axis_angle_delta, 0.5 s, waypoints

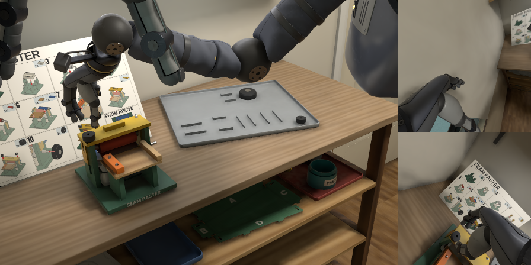R 638 -86 186, 1 0 -100, 84 -54 0, 40, tips 15 20 124, 24 74 125, 6 74 125, -10 41 66, -22 39 59. L 397 465 514, 0 0 -100, -100 0 0, 96, tips 15 12 123, 21 -106 124, 4 -106 125, -13 -107 122, -28 -104 102. Base. Camera 282 738 619, 12 -87 -48, -99 -12 -4

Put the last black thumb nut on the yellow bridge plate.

right position: -2.1 -8.8 1.0; rotation: 0.00 0.04 1.00 8.2; gripper: 4.4; thumb: 0.0 -0.2 0.0; index: 0.0 0.2 0.0; middle: 0.0 0.2 0.0; ring: 0.0 0.0 0.0; little: 0.0 0.0 -0.1
left position: 0.0 -0.1 0.0
base: 0.0 0.0 0.0
